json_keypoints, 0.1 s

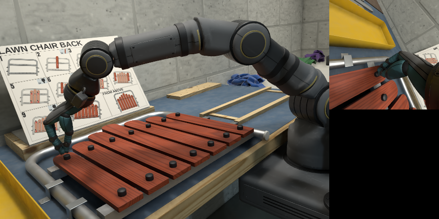R 404 515 66, 0 0 -100, 81 59 0, 0, tips 13 37 104, 20 42 105, 5 41 105. Base. Camera -165 706 289, 72 -63 -27, -68 -73 -10
{"arm": {"points": [404.2, 514.8, 186.0, 395.8, 509.1, 66.0, 411.9, 520.9, 66.0], "thumb": [13.2, 37.1, 104.0], "index": [20.1, 42.5, 105.0], "middle": [5.3, 41.0, 104.9]}, "base": [0.0, 0.0, 0.000]}

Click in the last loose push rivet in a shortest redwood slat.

{"arm": {"points": [404.2, 514.7, 218.8, 395.8, 509.1, 98.8, 411.9, 520.9, 98.8], "thumb": [14.1, 46.9, 100.5], "index": [18.8, 38.3, 103.3], "middle": [4.7, 37.1, 102.7]}, "base": [0.0, 0.2, 0.000]}
